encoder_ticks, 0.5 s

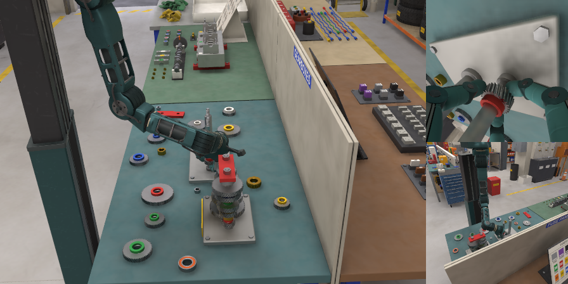R joints 30 3 74 63 -82 111, 377 15 52, -7 54 -84, -81 -53 -27, 31, tips 0 -24 152, 18 10 151, -23 13 152. Torso joints 828. Base. Camera 201 -1336 914, 12 86 -50, 99 -16 -4
2389,2077,2885,2767,1113,3308,31,0,-24,152,18,10,151,-23,13,152,828,0,0,2048

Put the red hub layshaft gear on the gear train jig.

2389,2080,2869,2768,1121,3295,48,0,-32,152,29,17,152,-29,17,152,828,0,0,2048
